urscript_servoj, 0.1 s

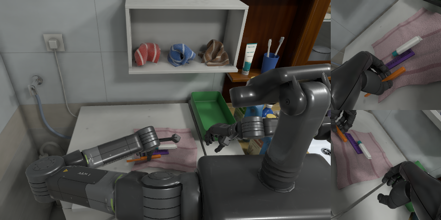R joints 83 36 -90 125 40 -66 65, 421 -8 93, 13 8 -99, 82 55 15, 29, tips 15 25 125, 21 69 125, 4 69 125, -12 70 122, -28 71 109. L joints 59 66 -70 132 36 -78 74, 416 253 48, 3 0 -100, -99 -11 -3, 8, tips 15 -34 125, 21 -57 126, 4 -58 124, -13 -56 122, -28 -54 109. Torso joints 292. Base. Camera -301 249 786, 81 -7 -58, -6 -100 3
servoj([1.4451, 0.6205, -1.5755, 2.1810, 0.6971, -1.1513, 1.1278]) # right
rq_move(179) # right
set_thumb([0.015, 0.025, 0.125]) # right
set_index([0.021, 0.069, 0.125]) # right
set_middle([0.004, 0.069, 0.125]) # right
set_ring([-0.012, 0.070, 0.122]) # right
set_little([-0.028, 0.071, 0.109]) # right
servoj([1.0248, 1.1545, -1.2227, 2.2960, 0.6291, -1.3557, 1.2835]) # left
rq_move(234) # left
set_thumb([0.015, -0.034, 0.125]) # left
set_index([0.021, -0.057, 0.126]) # left
set_middle([0.004, -0.058, 0.124]) # left
set_ring([-0.013, -0.056, 0.122]) # left
set_little([-0.028, -0.054, 0.109]) # left
set_torso([0.292])
set_base([0.000, 0.000, 0.0000])

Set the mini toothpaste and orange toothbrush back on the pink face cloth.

servoj([1.0237, 1.2167, -1.2054, 2.2388, 0.6880, -1.2548, 1.1942]) # left
rq_move(255) # left
set_thumb([0.016, -0.045, 0.122]) # left
set_index([0.021, -0.050, 0.123]) # left
set_middle([0.004, -0.057, 0.124]) # left
set_ring([-0.012, -0.054, 0.121]) # left
set_little([-0.028, -0.053, 0.109]) # left
set_base([0.000, 0.000, -0.0002])
